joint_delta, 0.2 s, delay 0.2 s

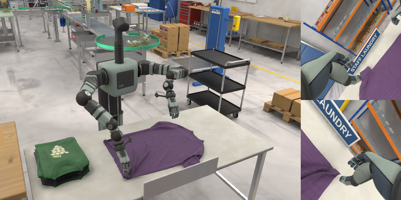R joints 93 44 51 83 30 22 -43, 590 -311 882, -1 0 -100, 99 -17 -1, 41, tips 13 13 105, 18 65 105, 3 66 105, -10 66 102. L joints 90 37 102 110 69 31 -47, 548 79 1089, 16 -5 -99, -92 36 -16, 35, tips 12 -16 104, 18 -63 105, 4 -63 105, -10 -64 103. Torso joints 827. Base. Camera 1644 -992 1925, -70 57 -43, 62 78 2

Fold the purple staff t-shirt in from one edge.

R488470523492504503485501t500500500i500501500m501500499r500500500 L502498501499502499502499t500500500i500500499m500499500r500500500 T499 B509504468
